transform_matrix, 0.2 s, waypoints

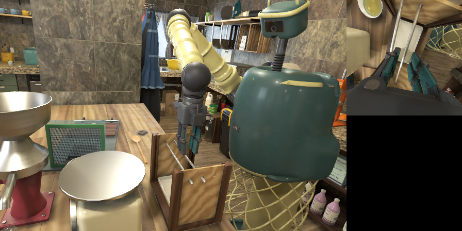R 522 240 228, 0 0 -100, -100 -9 0, 30. Base. Camera 744 831 557, -25 -91 -34, -97 24 8
matrix: 0.094 -0.996 0.003 0.522 -0.996 -0.094 -0.003 0.240 0.003 -0.003 -1.000 0.228; gripper: 0.030
base: 0.000 0.000 0.000

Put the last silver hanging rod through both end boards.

matrix: 0.059 -0.998 0.003 0.529 -0.998 -0.059 -0.003 0.226 0.003 -0.003 -1.000 0.262
